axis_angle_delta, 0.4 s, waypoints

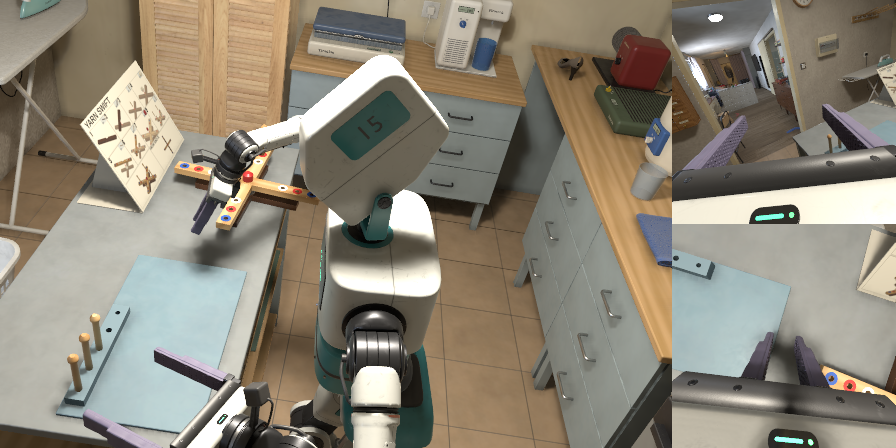R 451 -311 130, 39 2 -92, 6 -100 1, 36. L 416 404 406, 90 -43 -7, -44 -89 -10, 128. Base. Camera 223 953 1151, -7 -79 -61, -99 -1 13

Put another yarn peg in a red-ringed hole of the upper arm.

right position: 4.6 14.7 -0.5; rotation: 0.03 0.01 1.00 18.7
left position: 0.0 0.0 0.0
base: 0.0 0.0 0.0
